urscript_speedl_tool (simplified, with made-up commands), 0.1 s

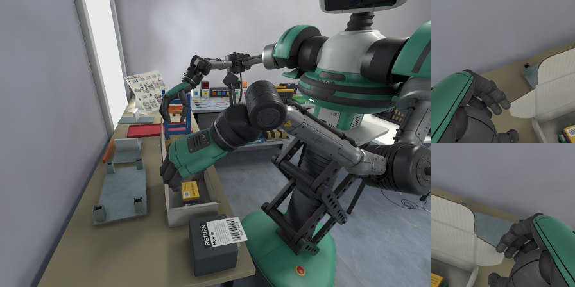R -134 258 656, 9 91 -40, -98 0 -21, 29, tips 15 25 124, 21 69 125, 4 69 125, -12 70 122, -27 72 109. L -50 253 341, -10 91 40, 97 0 25, 29, tips 15 -25 124, 21 -69 126, 4 -69 125, -12 -70 122, -28 -71 109. Base. Camera 501, 2 47 88, 100 -4 0

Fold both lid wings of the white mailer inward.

right: speedl(in_tool([0.008, 0.103, 0.013, 0.01, 0.04, 0.00]), a=5)
right: rq_move(178)
right: set_thumb([0.000, 0.000, 0.000])
right: set_index([0.000, 0.000, 0.000])
right: set_middle([0.000, 0.000, 0.000])
right: set_ring([0.000, 0.000, 0.000])
right: set_little([0.000, 0.000, 0.000])
left: speedl(in_tool([0.027, -0.115, 0.027, -0.01, 0.03, 0.02]), a=5)
left: rq_move(178)
left: set_thumb([0.000, 0.000, 0.000])
left: set_index([0.000, 0.000, 0.000])
left: set_middle([0.000, 0.000, 0.000])
left: set_ring([0.000, 0.000, 0.000])
left: set_little([0.000, 0.000, 0.000])
set_base([0.000, 0.000, 0.00])
